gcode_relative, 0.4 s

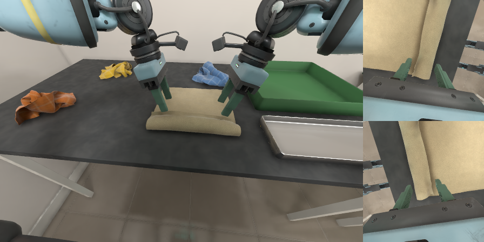R 547 -90 89, -8 26 -96, 100 1 -9, 60. L 549 86 88, -8 -26 -96, -100 -1 8, 59. Base. Head 6 46. Camera 253 8 311, 69 7 -72, 10 -100 0

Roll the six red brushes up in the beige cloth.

T1 G91 G1 X-5.3 Y5.4 Z-4.4 A0.9 B-0.9 C-0.3 S59.5
T2 G91 G1 X-5.2 Y-4.8 Z-4.4 A-1.2 B-0.9 C0.0 S59.5
